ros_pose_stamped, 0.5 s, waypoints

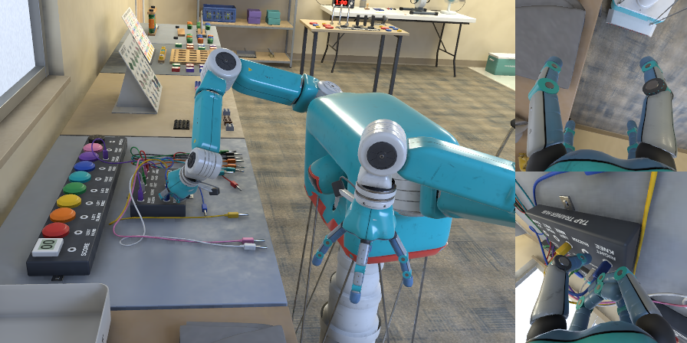R 503 -197 842, 37 -62 -69, 82 57 -9, 29, tips 0 -27 125, -12 0 96, 0 15 123, 18 0 76. L 234 458 1025, 0 0 -100, -50 -86 0, 126, tips 0 73 123, 73 0 123, 0 -73 123, -73 0 123. Base. Camera 577 1105 1506, -22 -89 -41, -98 21 6
right_pose: {position: {x: 0.5028, y: -0.1975, z: 0.8423}, orientation: {x: 0.409, y: 0.823, z: -0.216, w: 0.329}}
right_gripper: {position: 0.0291}
right_thumb: {thumb_x: 0.0000, thumb_y: -0.0271, thumb_z: 0.1246}
right_index: {index_x: -0.0116, index_y: 0.0000, index_z: 0.0963}
right_middle: {middle_x: 0.0000, middle_y: 0.0154, middle_z: 0.1232}
right_ring: {ring_x: 0.0175, ring_y: 0.0000, ring_z: 0.0760}
left_pose: {position: {x: 0.2342, y: 0.4582, z: 1.0253}, orientation: {x: 0.966, y: -0.260, z: -0.001, w: 0.001}}
left_gripper: {position: 0.1261}
left_thumb: {thumb_x: 0.0000, thumb_y: 0.0727, thumb_z: 0.1231}
left_index: {index_x: 0.0728, index_y: 0.0000, index_z: 0.1231}
left_middle: {middle_x: 0.0000, middle_y: -0.0728, middle_z: 0.1231}
left_ring: {ring_x: -0.0728, ring_y: 0.0000, ring_z: 0.1231}
base: {forward: 0.0000, left: 0.0000, turn_left: 0.000}

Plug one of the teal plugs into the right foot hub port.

right_pose: {position: {x: 0.4892, y: -0.1579, z: 0.8860}, orientation: {x: 0.408, y: 0.830, z: -0.209, w: 0.319}}
right_gripper: {position: 0.0261}
right_thumb: {thumb_x: 0.0000, thumb_y: -0.0248, thumb_z: 0.1229}
right_index: {index_x: -0.0179, index_y: 0.0000, index_z: 0.0840}
right_middle: {middle_x: 0.0000, middle_y: 0.0147, middle_z: 0.1231}
right_ring: {ring_x: 0.0173, ring_y: 0.0000, ring_z: 0.0798}
left_pose: {position: {x: 0.2341, y: 0.4583, z: 1.0252}, orientation: {x: 0.966, y: -0.260, z: -0.001, w: 0.001}}
base: {forward: 0.0001, left: 0.0000, turn_left: 0.000}
